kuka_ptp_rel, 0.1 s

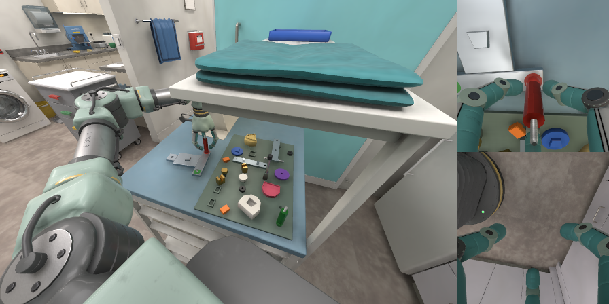R joints 87 102 -79 138 -123 117 -91, 233 -440 57, 0 0 -100, -3 -100 0, 70, tips 0 -43 147, 38 22 147, -37 21 147. L joints 104 65 -103 91 -119 109 40, 486 439 58, 0 0 -100, 65 76 0, 28, tips 0 22 146, 19 -11 146, -19 -11 146. Torso joints 302. Base. Head 34 40. Camera 94 48 477, 63 43 -65, 56 -83 0

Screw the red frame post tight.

R: GRIP(70.4)
L: PTP_REL {A1 -0.95, A2 0.03, A3 1.49, A4 -0.06, A5 -0.89, A6 1.03, A7 10.96}
L: GRIP(28.0)
